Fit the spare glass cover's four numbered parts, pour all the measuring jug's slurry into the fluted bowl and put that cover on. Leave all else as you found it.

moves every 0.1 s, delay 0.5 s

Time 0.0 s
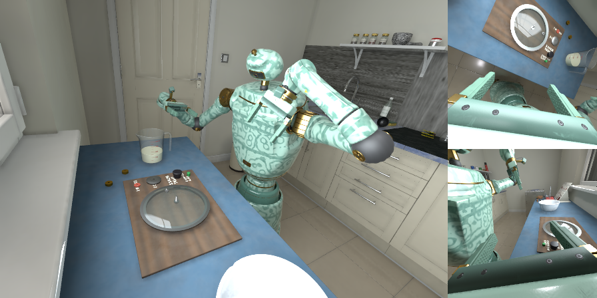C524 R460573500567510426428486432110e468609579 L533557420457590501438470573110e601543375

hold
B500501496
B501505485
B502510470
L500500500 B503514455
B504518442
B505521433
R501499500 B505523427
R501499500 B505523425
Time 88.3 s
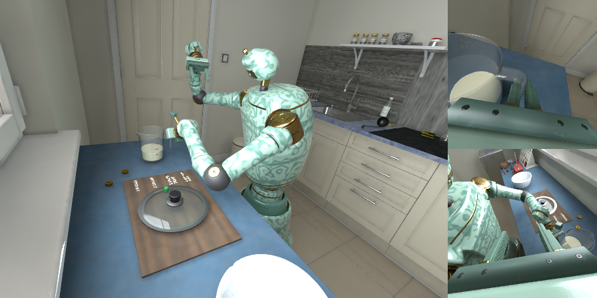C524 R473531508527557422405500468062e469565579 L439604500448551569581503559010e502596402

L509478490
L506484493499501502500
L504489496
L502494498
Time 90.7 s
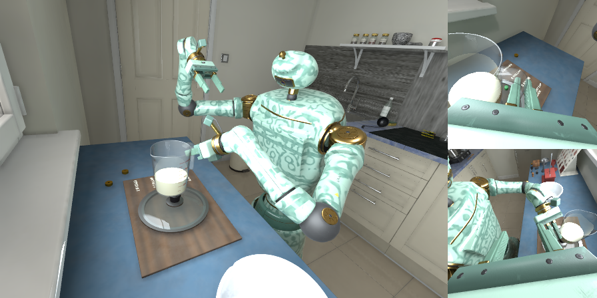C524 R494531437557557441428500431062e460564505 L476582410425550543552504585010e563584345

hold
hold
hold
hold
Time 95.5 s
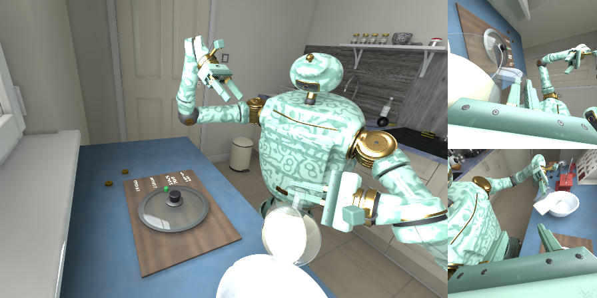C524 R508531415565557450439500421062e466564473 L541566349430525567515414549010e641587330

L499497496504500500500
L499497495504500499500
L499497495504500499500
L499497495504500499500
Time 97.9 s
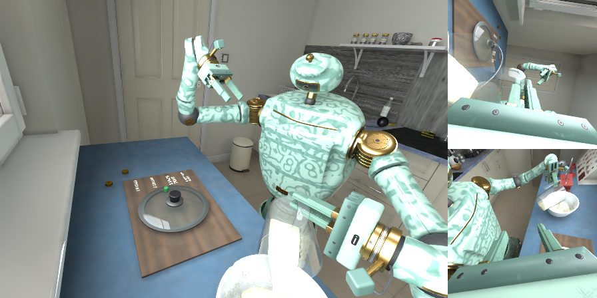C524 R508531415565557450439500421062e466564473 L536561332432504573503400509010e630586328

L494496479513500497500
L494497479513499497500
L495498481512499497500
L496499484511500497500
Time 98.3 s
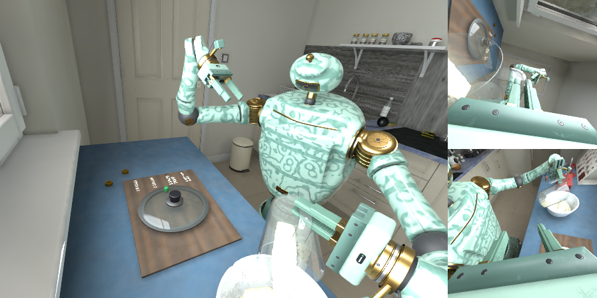C524 R508531415565557450439500421062e466564473 L533559324432497573498400493010e625585327

L497499489508500498500
L498499493505500499500
hold
hold
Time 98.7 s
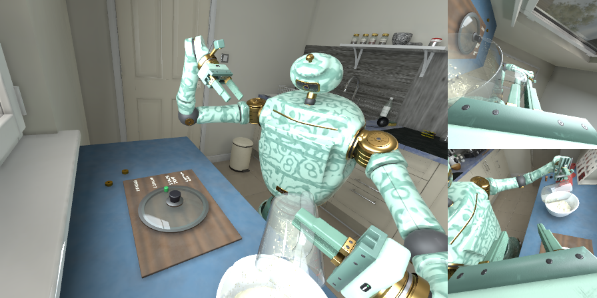C524 R508531415565557450439500421062e466564473 L531558315431486572493404475010e618583327

hold
hold
L501499500501500499500
hold
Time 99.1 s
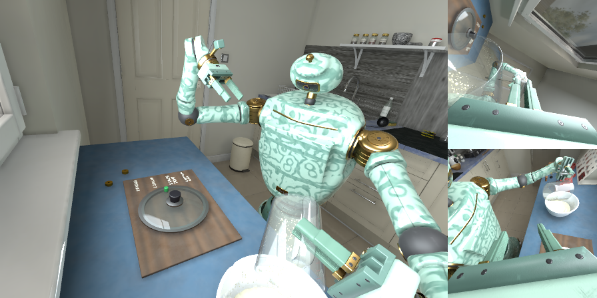C524 R508531415565557450439500421062e466564473 L529559311431481570490407465009e614581326

hold
L500498501
hold
hold
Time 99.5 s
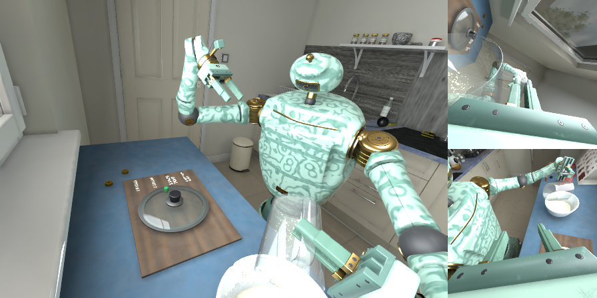C524 R508531415565557450439500421062e466564473 L529559311431482570489407465009e614581326

hold
hold
hold
hold
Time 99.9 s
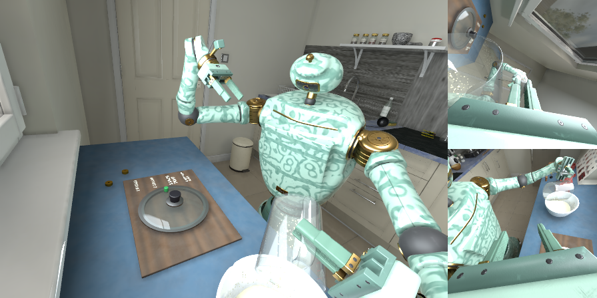C524 R508531415565557450439500421062e466564473 L529559311431482570489407465009e614581326

hold
hold
hold
hold
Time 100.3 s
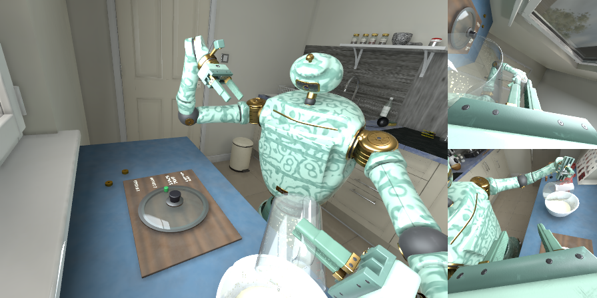C524 R508531415565557450439500421062e466564473 L529559311431482570489407465009e614581326

hold
hold
hold
hold
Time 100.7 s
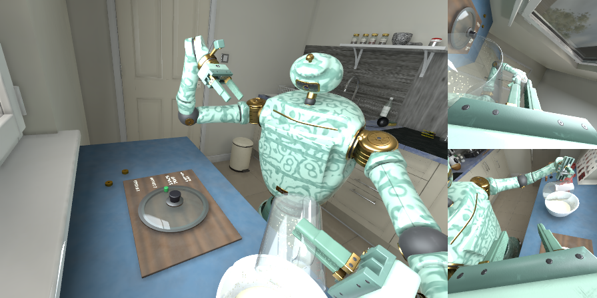C524 R508531415565557450439500421062e466564473 L529559311431482570489407465009e614581326

L502499505497500501500
L504499512493500502500
L507500522487500504500
L509502531482500505500
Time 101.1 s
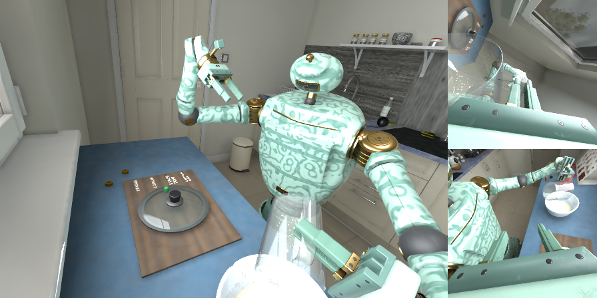C524 R508531415565557450439500421062e466564473 L529559311431482570489407465009e614581326

L511505539477500506500e526513504
L513508545474500507500
L513510547472500508500
L513511547471501508500
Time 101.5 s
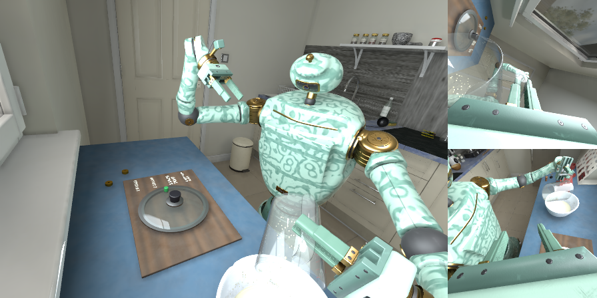C524 R508531415565557450439500421062e466564473 L530559314431485571491405471009e616581326

L513512544471501507500
L512512542471501507500
L511510538471500508500
L509508535472500508500
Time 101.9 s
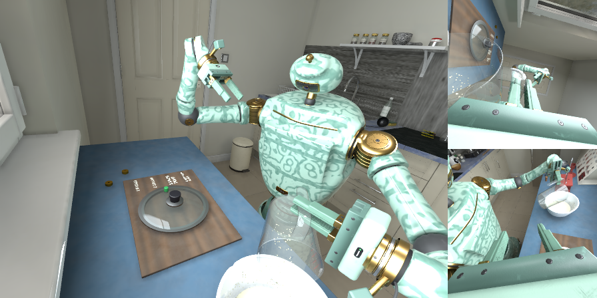C524 R508531415565557450439500421062e466564472 L534561328431500573500400500009e627586328

L504505531473501507500
L496501528475501506500
L484500527477501506500
L473501526479502506500
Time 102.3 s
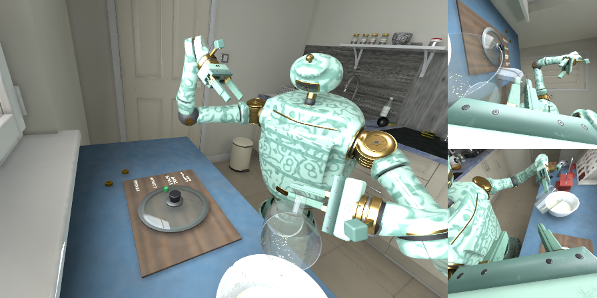C524 R508531415565557450439500421062e466564472 L540565346430521568512409540009e639587329

L462506525480502506500
L455511524481502506500
L451514524482502506500
L450515523482502506500
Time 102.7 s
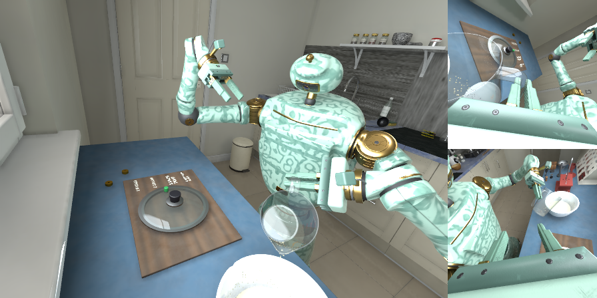C524 R509531415565557450439500421062e466564472 L541567360427539556523437574009e644584329

L450516522482502506500
L451516521482502506500
L455515518484502506500
L461513515486502505500
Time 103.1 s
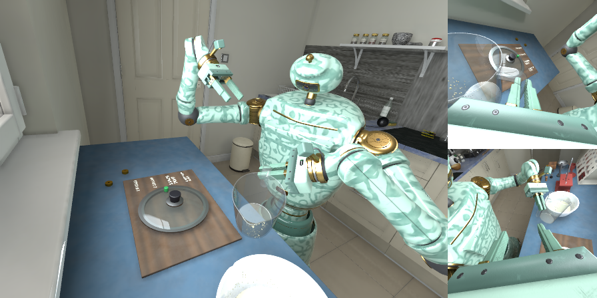C524 R508531415565557450439500421062e466564472 L525571372424546546531463588009e628583326

L472510510489501504500
L483506506493500503500
L492503503
hold
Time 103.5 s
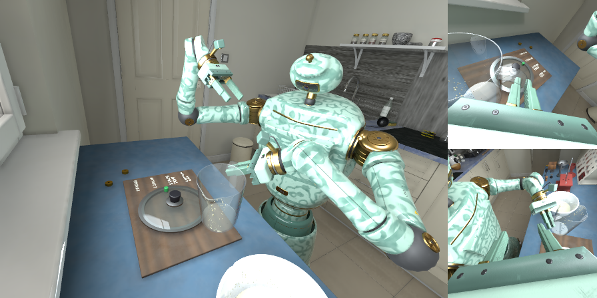C524 R508531415565557450439500421062e466564472 L507577381422549538536486592009e607583329

hold
L501499500499500500500
hold
hold
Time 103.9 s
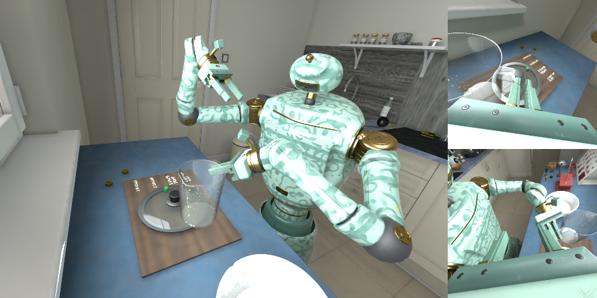C524 R508531415565557450439500421062e466564472 L494581386419550532538504592009e595583332

B501497493
B502491481
B503485466
B503479453
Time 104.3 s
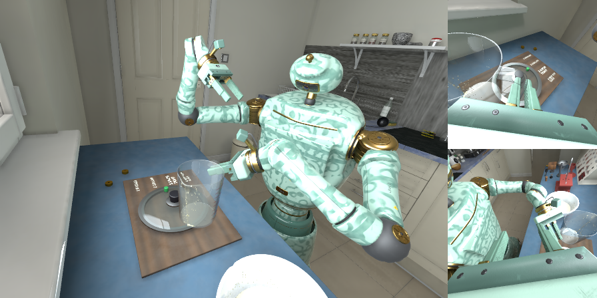C524 R508531415565557450439500421062e466564472 L494582386419550531538504592009e595583333

B504474442
B504469434
B505466427
B505465423
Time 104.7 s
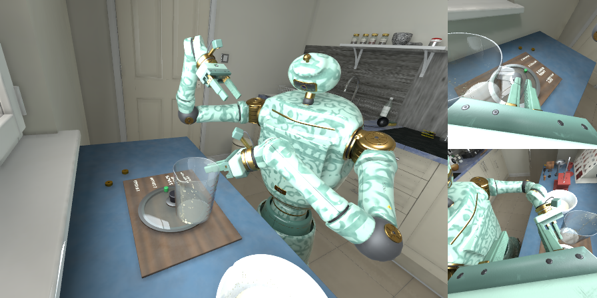C524 R505531420563558448436500423062e465564476 L490582391420550534541504591009e590583334

B505465423
B504465425
B504467429
B504471436
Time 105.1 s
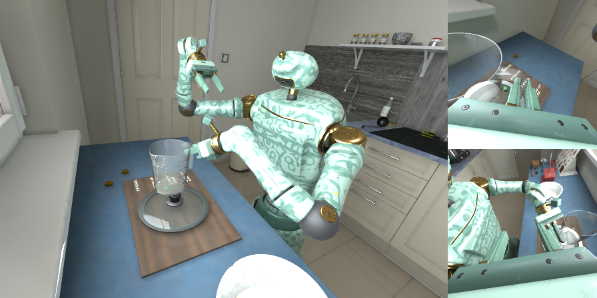C524 R490531445553557438424500435062e461564505 L470582420427550548557504582009e562583345

B504476446
B503481458
B502487472
B501493486
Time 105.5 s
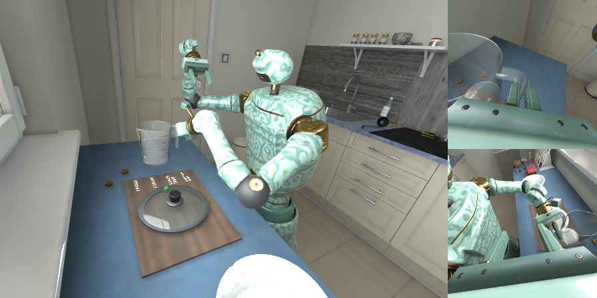C524 R479531477540557428413500451062e462564546 L454582456438550561572504570009e525582367

hold
L501499498500500501500
hold
hold
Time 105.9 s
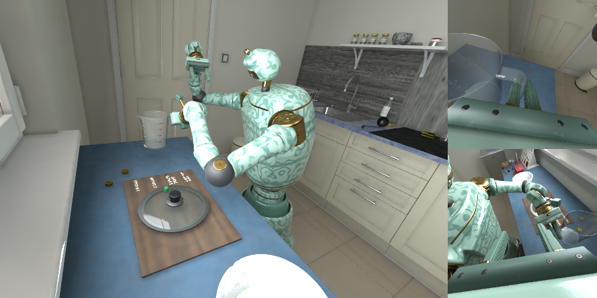C524 R474531506527557423406500467062e469564575 L446582490450550570583504556009e503582388

L499503502
L496509503500499500500
L491518507
L488526511499498501500
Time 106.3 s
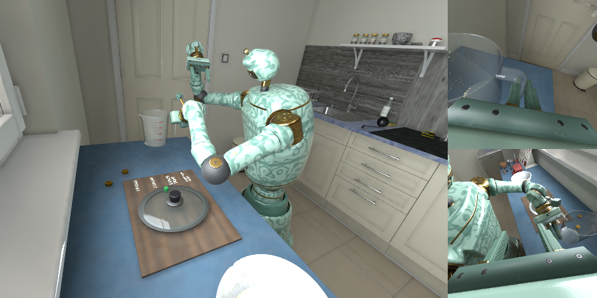C524 R474531508526557422405500468062e471564579 L446582492450550571583504555009e500583392

L487533514499497501500
L487535515
L489533513500498500500
L492528509
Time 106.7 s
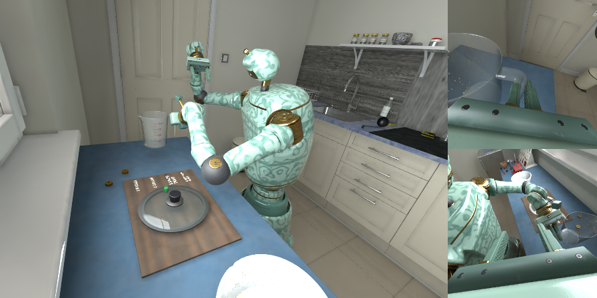C524 R474531508526557422405500468062e471564579 L445584493450550571583504556009e500584392

L496521504
L499515501
L501510500500500501500
L501506500
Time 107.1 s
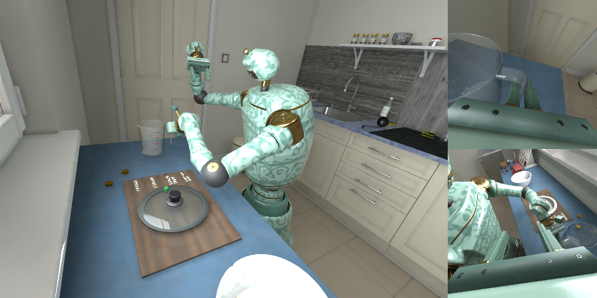C524 R474531508526557422405500468062e471564579 L439599499448550569581505558009e500591399

L501503500
hold
L500500500
L500500500500500500522
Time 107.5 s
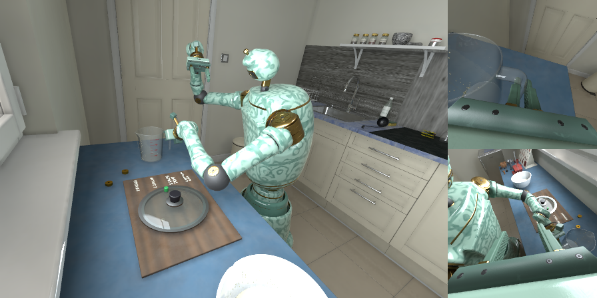C524 R474531508526557422405500468062e471564579 L438607501447550569581504559010e501596402

hold
hold
hold
hold
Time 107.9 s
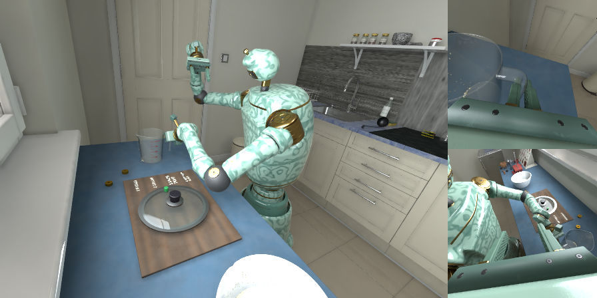C524 R474531508526557422405500468062e471564579 L438609501447550569581505559010e502597402

hold
L503497497
L506494494
L511489488
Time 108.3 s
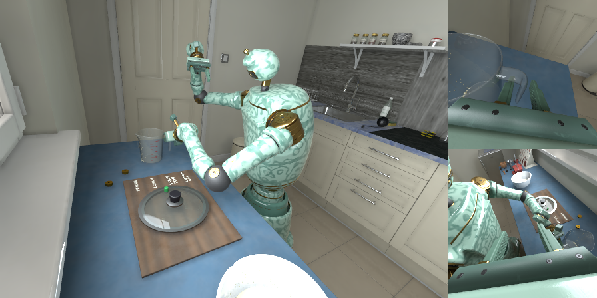C524 R474531508526557422405500468062e471564579 L438609501447550569581505559032e502597402

L516485482
L520477477
L522471474
L522468471499499498500
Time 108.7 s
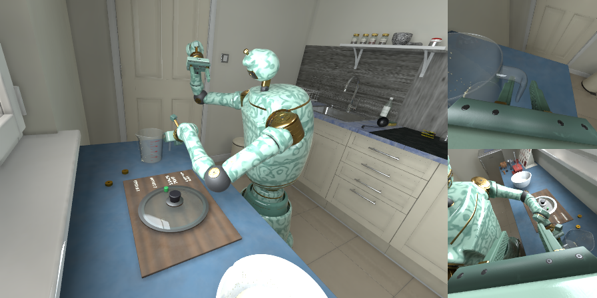C524 R474531508526557422405500468062e471564579 L438608500447550569581504559032e502597402

L521468467499496495500
L519474460498492491500
L517483453498488486500
L514491447497484482500
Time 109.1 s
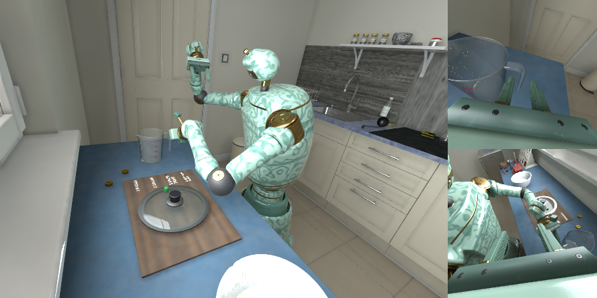C524 R474531508526557422405500468062e471564579 L445601492447550569581505559032e505595394

L513497443496480480532
L512502441495478480500
L512506441495477481500
L512508440495476483500
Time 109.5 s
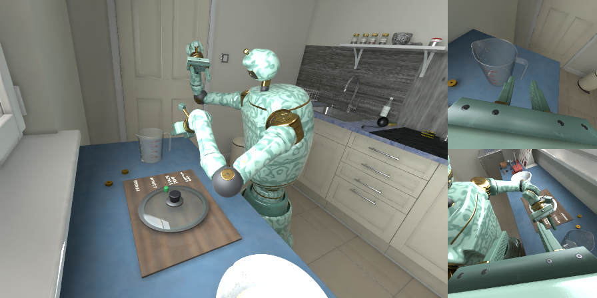C524 R474531508526557422405500468062e471564579 L452589476446556563576499565032e509586382

L512510440495475484500
L513512441495475485500
L513514442494474486500
L512516442493474488500
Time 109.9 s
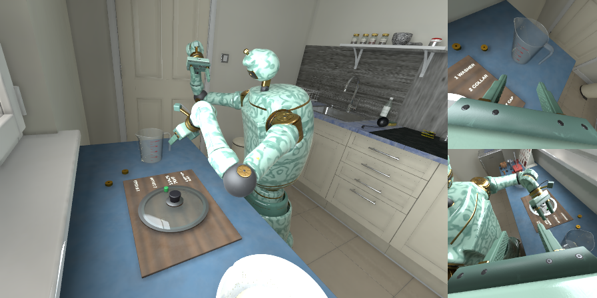C524 R474531508526557422405500468062e471564579 L456589453449573544552486584064e516576371

L512518443493474490500
L511519446493476491500
L510519452494478493500
L508517464495483495500
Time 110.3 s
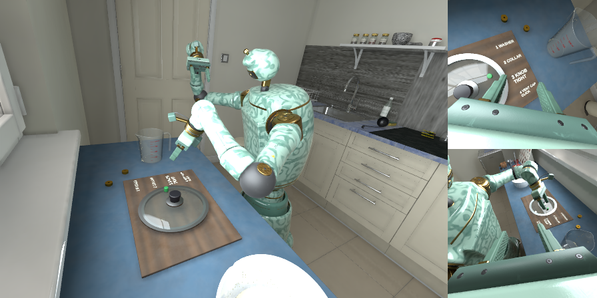C524 R474531508526557422405500468062e471564579 L460593428455587521517485597064e526570362

L506514476496488496500
L503509487
L501505495499498499500
hold
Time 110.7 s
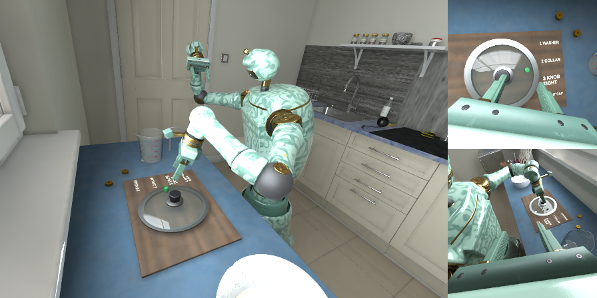C524 R474531508526557422405500468062e471564579 L464601405464593498481495598064e534566357

hold
hold
hold
hold
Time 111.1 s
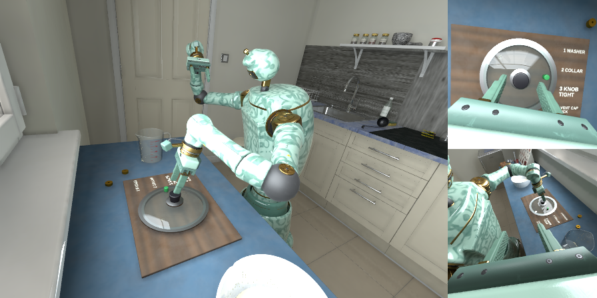C524 R474531508526557422405500468062e471564579 L466606396469594489467500594064e538566356

L500503500
L500507500
L500514500
L500518500
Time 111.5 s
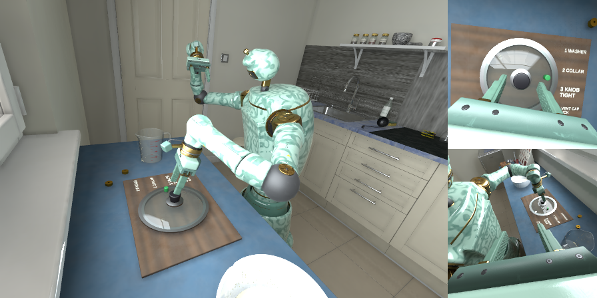C524 R474531508526557422405500468062e471564579 L466607396469594489466500594064e538566356

L499518500500499501500
L500515500
L500510500
L500505500
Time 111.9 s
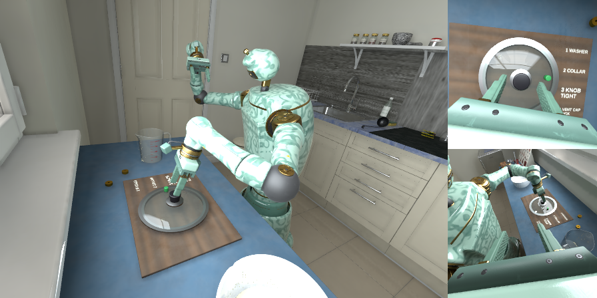C524 R474531508526557422405500468062e471564579 L465608396469594489467500594064e538567356

hold
hold
L501499500500500500460
L501500500500500500460
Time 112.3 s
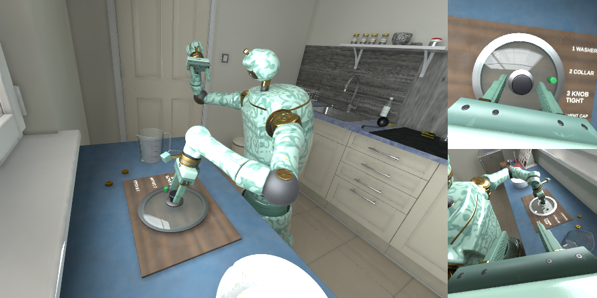C524 R474531508526557422405500468062e471564579 L465616396468594489466500594064e539570357

L501500500500500500460
L501500500500500500490
L501500500500500500490
L501500500500500500490
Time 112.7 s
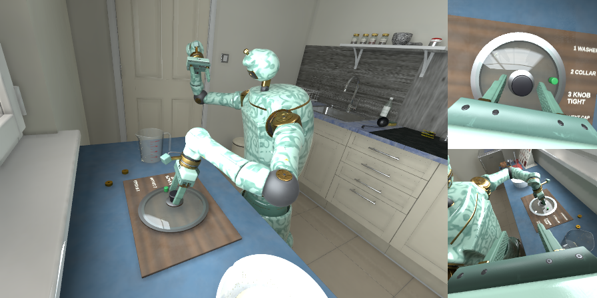C524 R474531508526557422405500468062e471564579 L465617396468594488466500594064e539570357

hold
hold
hold
L500500500
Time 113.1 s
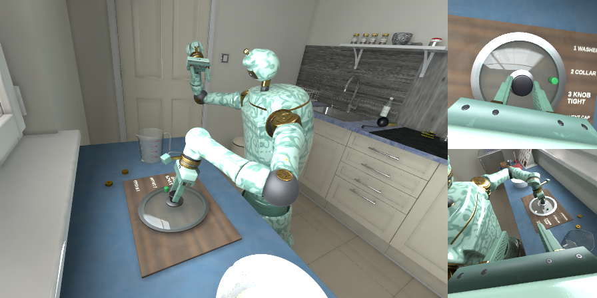C524 R474531508526557422405500468062e471564579 L465617396468594488466500594039e539570357

hold
hold
L500497500
L500493500
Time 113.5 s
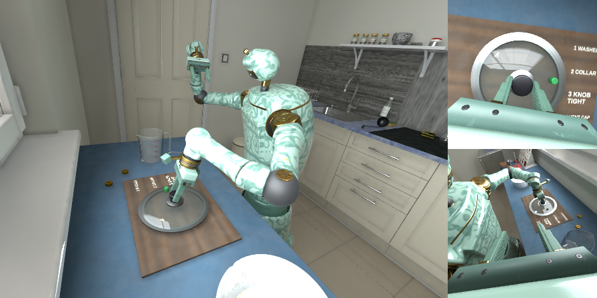C524 R474531508526557422405500468062e471564579 L465617396468594488466500594039e539570357

L503485497500499500500
L507479493500497500500
L513473485500493501500
L520473477500488501500
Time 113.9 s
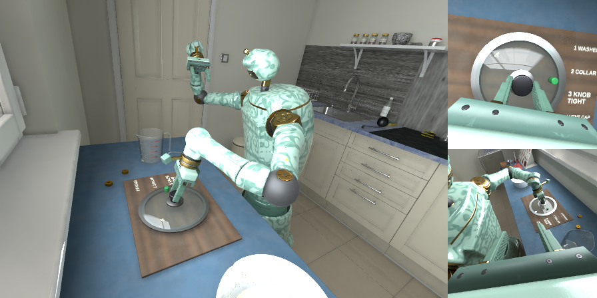C524 R474531508526557422405500468062e471564579 L465617396468594488466500594039e539570357

L527474468500484501500
L531476463500482500500
L533476460499480500500
L533476460499480500500
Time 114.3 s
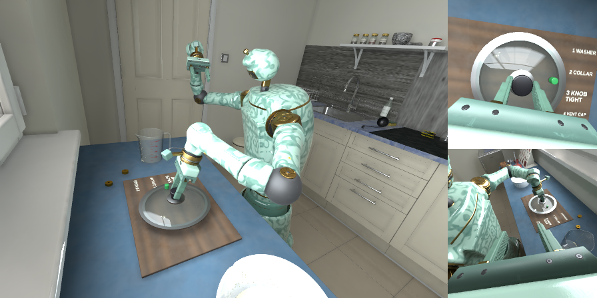C524 R474531508526557422405500468062e471564579 L467612394469594488463500593039e540568356

L534476460500480500500
L534476459500480500500
L534477459500479500500
L533478460500480500500
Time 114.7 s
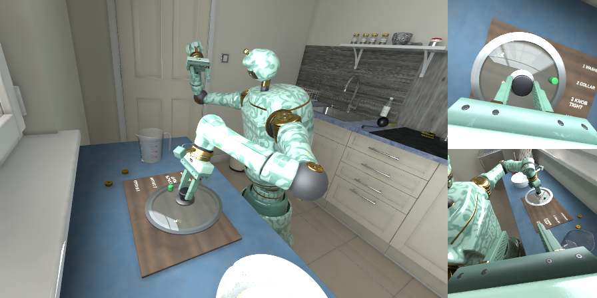C524 R474531508526557422405500468062e471564579 L478601379472594481442499582039e552561352

L533481460500480500500
L534484459499480500500e527492507
L534488459499480500500
L533490459500480500500
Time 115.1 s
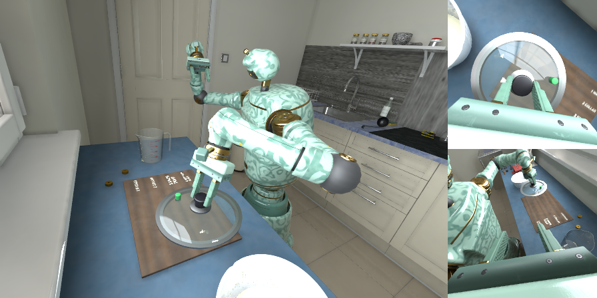C524 R474531508526557422405500468062e471564579 L491592362479594474421500562039e568554352

L533491460500480500500
L533491460499480500500
L534491459499479500500
L533491460500480500500
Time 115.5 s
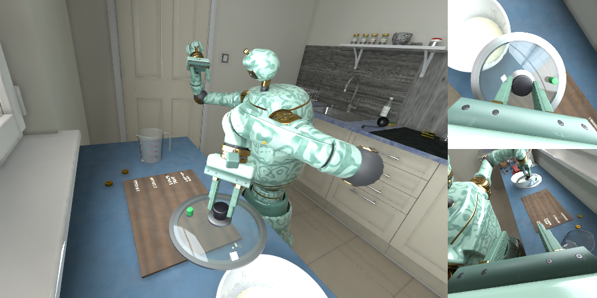C524 R474531508526557422405500468062e471564579 L504585344488594469407500537039e580549354

L531492462500481500500e504499502
L528493465499483500500
L522496473499487500500
L516499481499491500500
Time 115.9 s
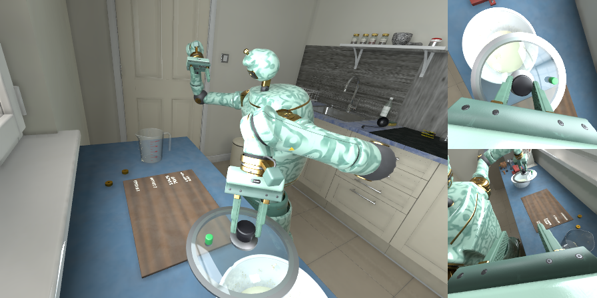C524 R474531508526557422405500468062e471564579 L517582326497594467400500508039e588546357

L509500490499495500500
L503501497
L501500500500499500500
L500499501
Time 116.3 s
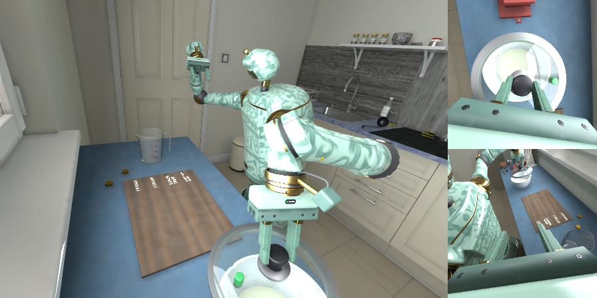C524 R474531508526557422405500468062e471565579 L529580311506594468402500482039e591545358

hold
hold
hold
L501501500
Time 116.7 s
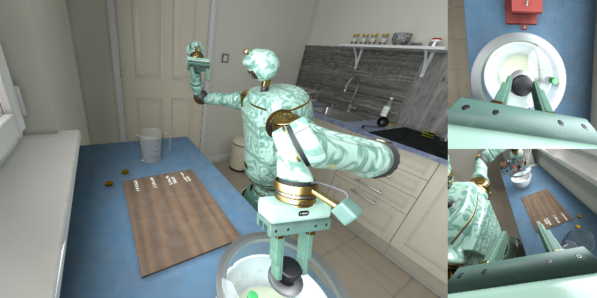C524 R474531508526557422405500468062e471564579 L532581307508594468403500476039e591544358

L501506500
L502512499
L503517499
L503518499
